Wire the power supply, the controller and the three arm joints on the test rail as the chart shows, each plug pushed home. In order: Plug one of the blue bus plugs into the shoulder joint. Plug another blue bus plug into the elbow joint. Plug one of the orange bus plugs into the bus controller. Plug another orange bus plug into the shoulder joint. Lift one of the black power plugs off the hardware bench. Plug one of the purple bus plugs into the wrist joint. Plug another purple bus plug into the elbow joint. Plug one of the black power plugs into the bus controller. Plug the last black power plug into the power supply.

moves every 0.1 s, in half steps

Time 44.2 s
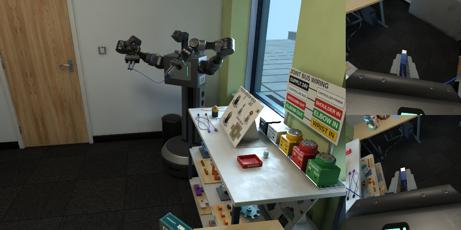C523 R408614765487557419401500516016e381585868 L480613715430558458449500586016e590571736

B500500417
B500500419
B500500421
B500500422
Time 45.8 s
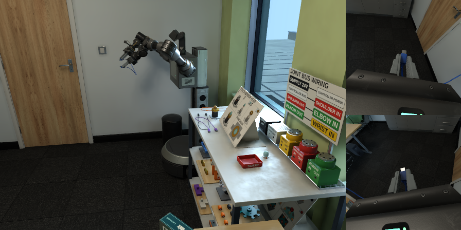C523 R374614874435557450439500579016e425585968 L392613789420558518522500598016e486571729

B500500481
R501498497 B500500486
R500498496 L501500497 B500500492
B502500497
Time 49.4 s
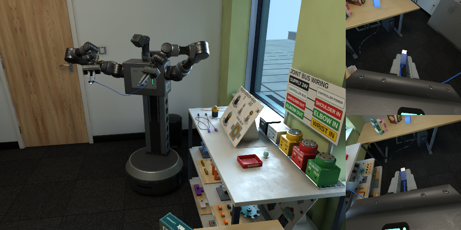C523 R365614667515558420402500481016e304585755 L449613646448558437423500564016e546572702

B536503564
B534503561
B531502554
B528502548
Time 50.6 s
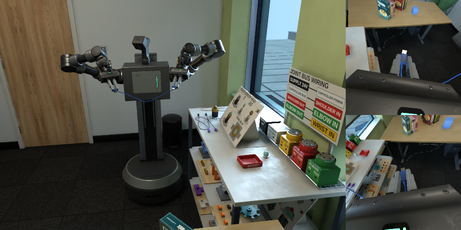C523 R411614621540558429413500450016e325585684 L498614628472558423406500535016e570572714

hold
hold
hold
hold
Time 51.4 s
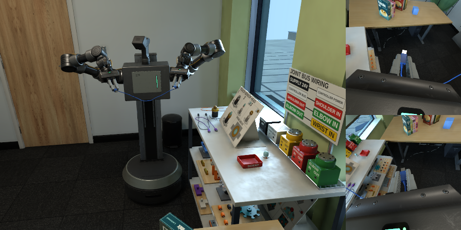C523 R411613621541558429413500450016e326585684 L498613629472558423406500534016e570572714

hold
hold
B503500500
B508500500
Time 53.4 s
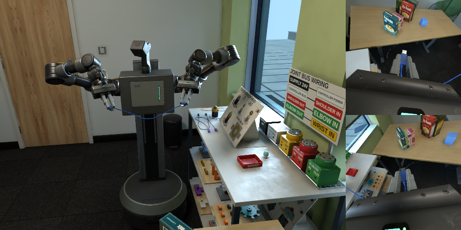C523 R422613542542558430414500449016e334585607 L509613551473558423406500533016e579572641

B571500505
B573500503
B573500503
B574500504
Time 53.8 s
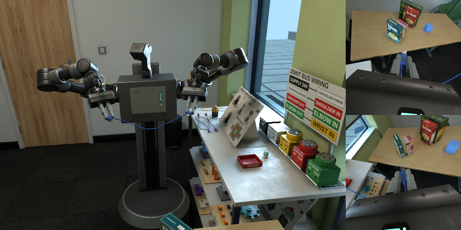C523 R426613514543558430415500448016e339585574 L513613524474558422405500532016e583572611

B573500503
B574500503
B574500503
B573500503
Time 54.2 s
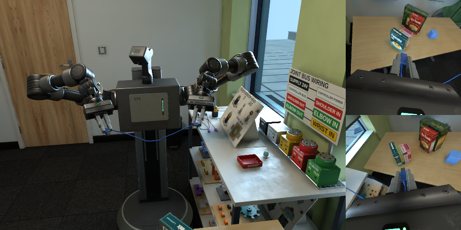C523 R432613478543558431415500447016e343585541 L519613488475558422405500531016e587572580

B571500503
B570500503
B569500503
B566500503
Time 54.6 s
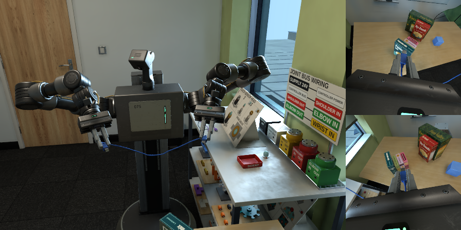C523 R437613447544558431416500446016e348585509 L524613458475558422405500530016e591572550

B563500503
B561500503
B557500502
B553500502
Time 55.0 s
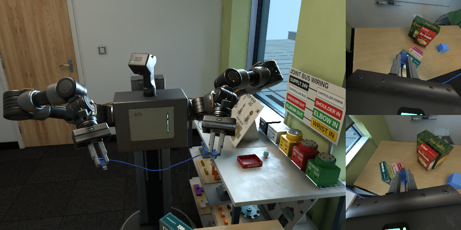C523 R442614420544558431416500446016e352585482 L528613432476558422404500530016e595572524

B549500502
B546500502
B543500502
B539500502
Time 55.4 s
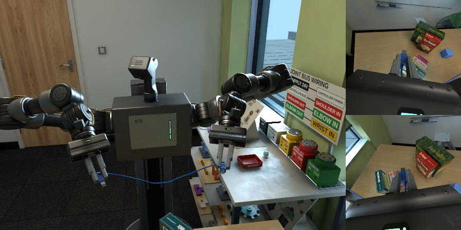C523 R446613401545558432416500445016e356585461 L532613413476558422404500529016e599572505

B534500501
B529500501
B523500501
B519500501
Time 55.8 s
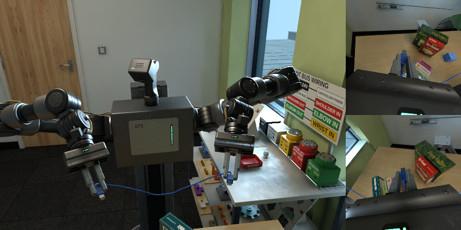C523 R448614389545558432417500445016e358585447 L534613402477558422404500529016e601572492

B514500500
B509500500
B504500500
B501500503
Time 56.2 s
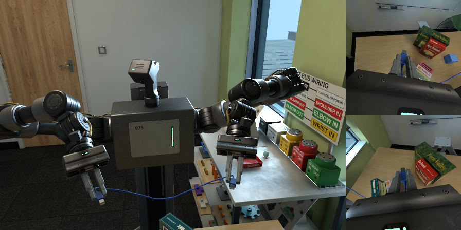C523 R449614385545558432417500445016e359585443 L535613398477558422404500528016e601572488

B500500509
B500500517
B500500525
R504500498 B500500533
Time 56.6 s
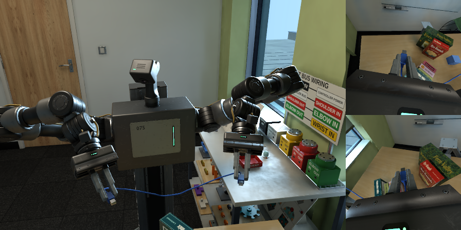C523 R458613385549558434420500440016e364585438 L543613402481558420403500523016e604572494

L503500503 B500500540
B500500547
R503500501 B500500553
R503500501 B500500559
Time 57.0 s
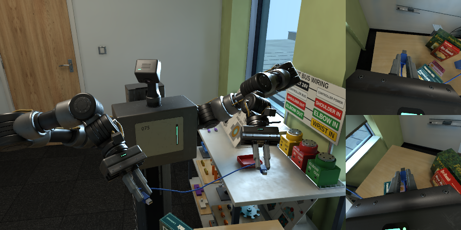C523 R478613384557558441428500430016e379585424 L560613413492558419401500510016e609572514

L503500501 B500500564
B500500568
B500500572
R501498502 B500500576
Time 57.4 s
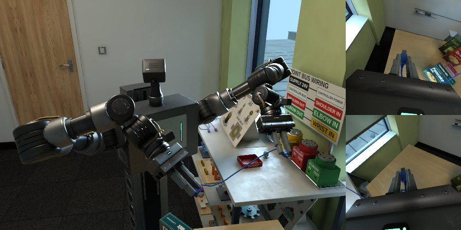C523 R514613391569558456447500415016e405585407 L588613438511558419401500487016e611572543

B500500579
B500500580
B500500583
B500500583
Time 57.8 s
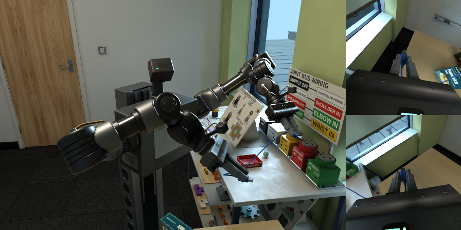C523 R550613406578558475469500405016e439584396 L609613470530558424407500463016e606572578

B500500583
B500500582
B500500580
B500500576
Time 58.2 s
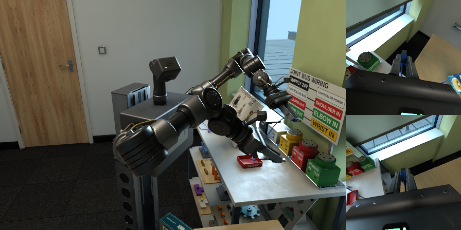C523 R577613427581558492490500400016e476584393 L621613502546558433418500443016e593572610

B500500573
B500500569
B500500565
B500500559
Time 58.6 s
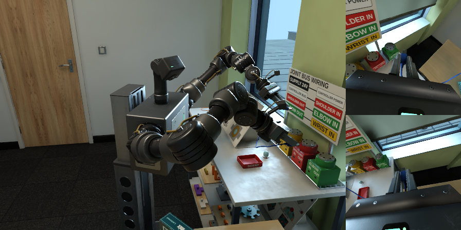C523 R600613455581558511514500401016e507584397 L625613539561558445433500426016e575572635

B500500555
R497500499 B500500547
L499498498 B500500540
R498500496 B500500534
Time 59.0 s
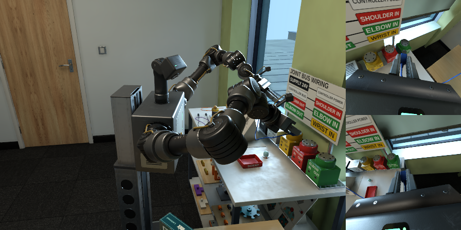C523 R611613474579558522528499404016e528584404 L624613560568558454444500417016e559572649

B500500527
R499500498 L499500498 B500500519
B500500510
R498500496 L500500496
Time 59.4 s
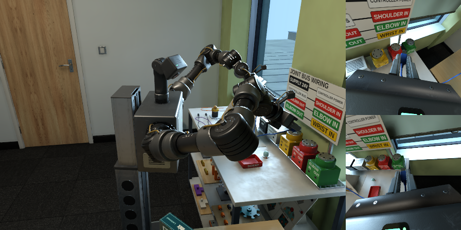C523 R614613481577558526532499405016e536585408 L623613568570558458448500414016e552572654

hold
hold
hold
hold
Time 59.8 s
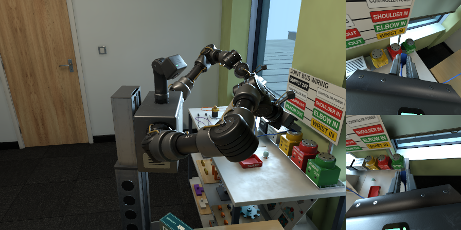C523 R614613480577558526532500405016e536585408 L623613567570558458448500414016e553572654

R504510505 L503520492500494500500
R509520507500502500500 L507542480499488498500
R516528506 L512570467499480498500
R518530507500504500500 L515588459499474498500
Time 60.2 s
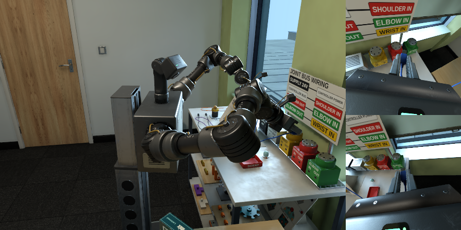C523 R616617482578558525531499405016e538586409 L625623563574557465457500410016e558572648

R520536511 L516598456499470498500e558494386
R522544515502504499500 L514600457499468498500
R524548516501506497500 L513602460502464499500
R525550513 L514604461503464501500
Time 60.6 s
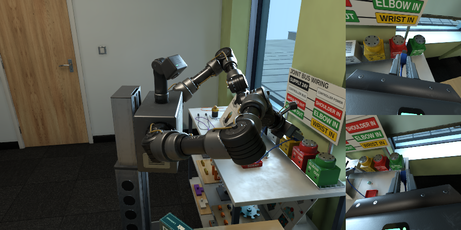C523 R620626485579557523528500404016e543590412 L628644554581557483479500402016e570572623

R526552515500506500500 L516608465501464502500
R527550517500506500500 L517608469501466502500
R525548518500506500500 L518608471500470504500e530568376
R525548518 L518608471500476504500e525576396
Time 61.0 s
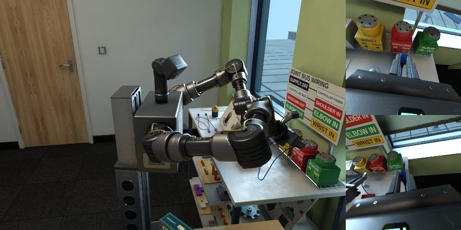C523 R626637488580557520524500403016e550595416 L632666547581559501501500400016e579583594

R522546517501504497500 L518608471500480504500e523584416
R522544515501504497500 L519606472500484504500e520588435
R518538512500504500500 L528592479500490504500e516576461
R515530511500504500500 L536574487500494504500
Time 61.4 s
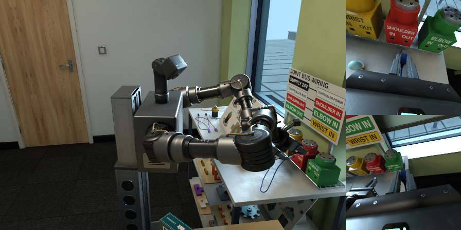C523 R630645490581557518522500402016e554601419 L637686542579561509511500401016e583600580

R510522509 L540548498
R508518508 L536526504
R504510505 L526510504
hold
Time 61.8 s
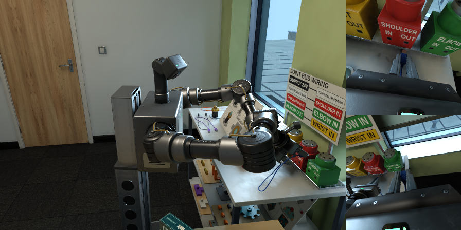C523 R632649492581556517521500402016e556603421 L643692542578562509512500401016e584607580

hold
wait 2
R500500500
L502500499
L515500500e503508507
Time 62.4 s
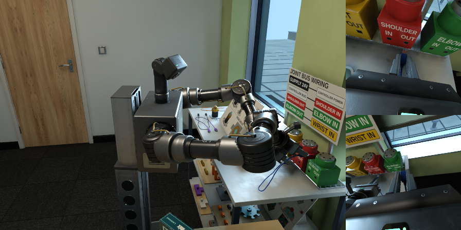C523 R632649492581556517521500402016e556603421 L643692542578562509512500401016e584607580

L529500501e508520518
L532498504e508518518
L528500503
L520500502
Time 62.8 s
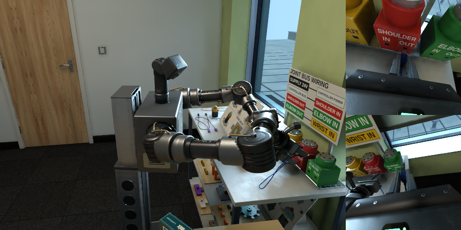C523 R632649492581556517521500402016e556603421 L649692543578562509512500401016e586610583

L513498501
L512498502
L512500502
L509500501
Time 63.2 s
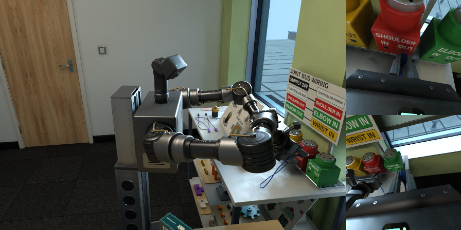C523 R631648492581556517521500402016e556603421 L651692543578562509512500401016e586610584

hold
L504500500
hold
hold
L509500501
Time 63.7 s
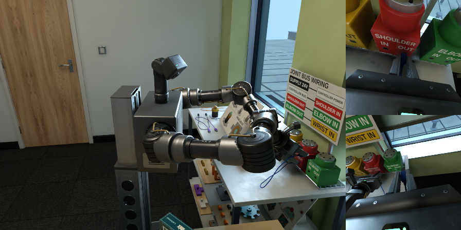C523 R631649492581556517521500402016e556603421 L652692543578562509512500401016e586611584

L513500501
L518500501
L520500502
L521500504
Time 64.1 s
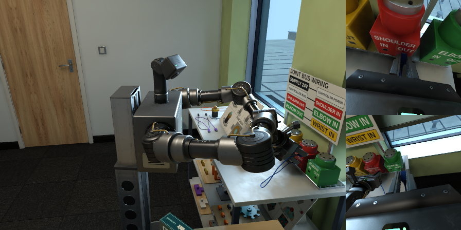C523 R631648492581556517521500402016e556603421 L653692543577563509512500401016e586611584

L519500503
L510500502
L504500500
L500500500
L497500499
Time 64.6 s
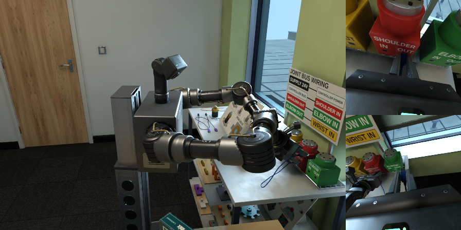C523 R632649492581556517521500402016e556603421 L653692543578562509512500401016e586611584

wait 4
L496500500
hold
hold
L496500500501500502517
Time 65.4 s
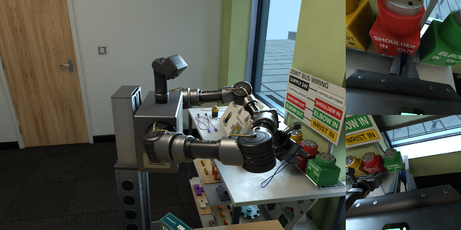C523 R632649492581556517521500402016e556603421 L653692543579561509512500401016e586611584

R499500503500502500500 L496498500
R501514513500504500500 L484486498
R504530524499506498500 L471470497
R509550542499508498500e535516550 L460450502500502500500
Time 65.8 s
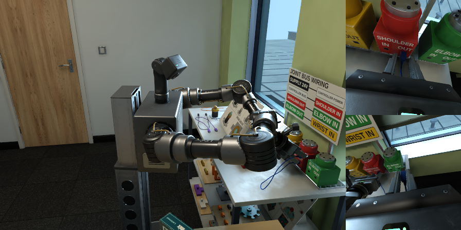C523 R632651494581556515518500402016e559604424 L650689543578562509512500401033e586609584

R513564555499510498500 L455436506500506500500
R513572566501510497500 L462422518499512498500
R513574571501510497500 L471410528499520498500e487420571
R514576568501508497500 L477406534499524498500e481418588
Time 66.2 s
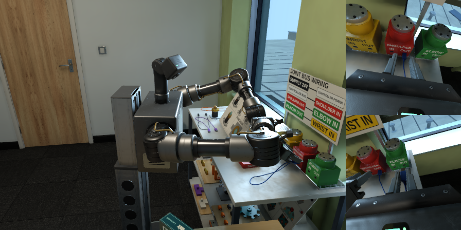C523 R635667508583555509511500401016e568611440 L642672546580561501501500400033e584596593

R516580563 L478404535499524498500
R517584556500500496500 L478406535500524500500
R520584548 L478404535502526499500
R528572536 L477404534499526498500
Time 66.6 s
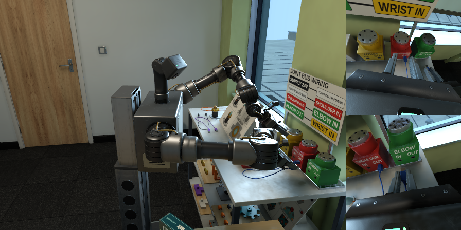C523 R639683518584553508510500400016e573623452 L638655553579560489486500401033e578582613

R536552524 L477406534499526498500e452456607
R538534512500498500500 L477410534499524498500e451464599
R535520505 L479418528499522498500e453476589
R522508500 L485436522499518498500e462486568
